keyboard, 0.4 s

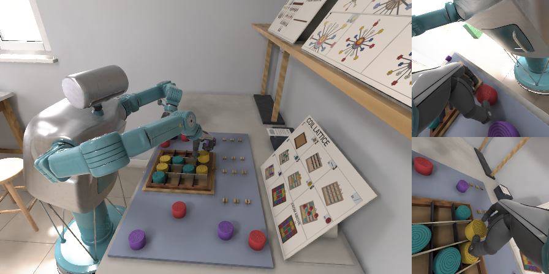R -3 528 753, 0 100 0, 75 0 66, 25, tips 16 20 107, 16 74 108, 6 45 63. L -197 566 937, 0 100 0, 33 0 95, 32, tips 15 -14 109, 15 -80 110, 6 -43 74. Base. Camera 616, 1 51 86, 100 -1 0

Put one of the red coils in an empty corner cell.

R> a3 f7 w10 x16 L> x1
